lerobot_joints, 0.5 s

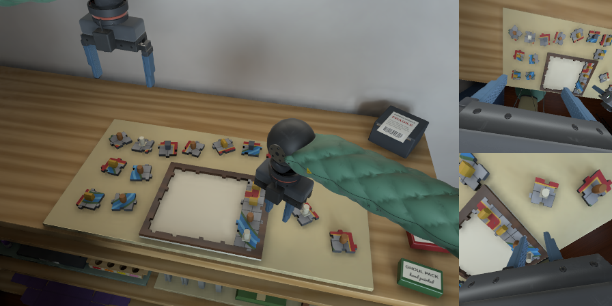R joints 121 66 -116 131 -80 83 -97, 569 -302 82, 0 0 -100, -36 -93 0, 34. L joints 119 36 -91 110 -62 97 -105, 639 63 321, 0 0 -100, 0 -100 0, 110. Torso joints 502. Camera 77 -316 733, 69 18 -70, 27 -96 2
{"right_j1.pos": 120.6, "right_j2.pos": 65.9, "right_j3.pos": -116.4, "right_j4.pos": 131.4, "right_j5.pos": -80.0, "right_j6.pos": 83.3, "right_j7.pos": -96.6, "right_grip.pos": 30, "left_j1.pos": 119.4, "left_j2.pos": 36.3, "left_j3.pos": -91.1, "left_j4.pos": 109.8, "left_j5.pos": -62.4, "left_j6.pos": 97.0, "left_j7.pos": -104.9, "left_grip.pos": 100, "t1.pos": 501.8}

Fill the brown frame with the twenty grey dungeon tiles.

{"right_j1.pos": 119.6, "right_j2.pos": 67.8, "right_j3.pos": -118.2, "right_j4.pos": 123.1, "right_j5.pos": -81.7, "right_j6.pos": 83.8, "right_j7.pos": -79.8, "right_grip.pos": 30, "left_j1.pos": 119.4, "left_j2.pos": 36.4, "left_j3.pos": -91.1, "left_j4.pos": 109.9, "left_j5.pos": -62.4, "left_j6.pos": 97.0, "left_j7.pos": -105.0, "left_grip.pos": 100, "t1.pos": 501.9}
